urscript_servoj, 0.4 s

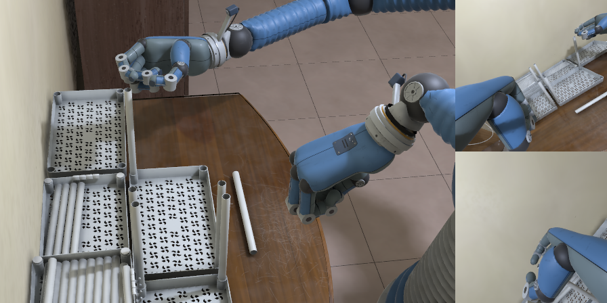R joints 58 44 118 80 -17 2 -6, 949 -210 1000, 43 90 1, 90 -43 -2, 11, tips 29 49 176, 32 101 179, 11 70 120, -18 65 106. L joints 118 50 73 120 -108 -72 73, 647 220 994, 0 0 -100, -100 0 0, 0, tips 37 -70 129, 32 -76 198, 10 -70 120, -18 -65 106. Torso joints 164. Camera 989 1123 1978, -13 -73 -67, -99 15 4
servoj([1.0132, 0.7653, 2.0643, 1.3878, -0.2884, 0.0399, -0.0985]) # right
rq_move(237) # right
set_thumb([0.029, 0.049, 0.176]) # right
set_index([0.032, 0.101, 0.179]) # right
set_middle([0.011, 0.070, 0.120]) # right
set_ring([-0.018, 0.065, 0.106]) # right
servoj([2.0613, 0.8772, 1.2737, 2.0932, -1.8823, -1.2624, 1.2805]) # left
rq_move(255) # left
set_thumb([0.037, -0.070, 0.129]) # left
set_index([0.032, -0.076, 0.198]) # left
set_middle([0.010, -0.070, 0.120]) # left
set_ring([-0.018, -0.065, 0.106]) # left
set_torso([0.164])

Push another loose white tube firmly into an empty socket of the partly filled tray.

servoj([1.0298, 0.7357, 2.0498, 1.3657, -0.2964, 0.0442, -0.1076]) # right
rq_move(238) # right
set_ring([-0.018, 0.065, 0.107]) # right
servoj([2.0621, 0.8786, 1.2740, 2.0952, -1.8828, -1.2625, 1.2816]) # left
set_thumb([0.038, -0.070, 0.128]) # left
set_middle([0.011, -0.070, 0.119]) # left
